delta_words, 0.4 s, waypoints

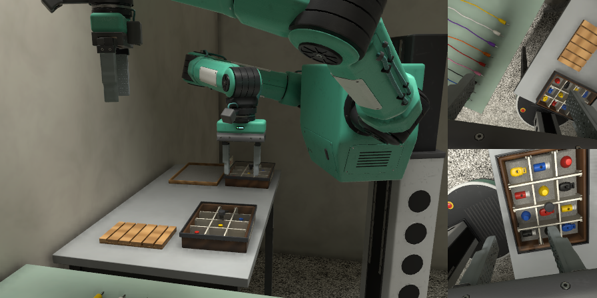R 40 251 869, 0 100 0, -98 0 19, 60. L -181 45 642, 0 100 0, -10 0 99, 110. Camera 419, 0 22 97, 100 1 0

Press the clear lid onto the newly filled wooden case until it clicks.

done
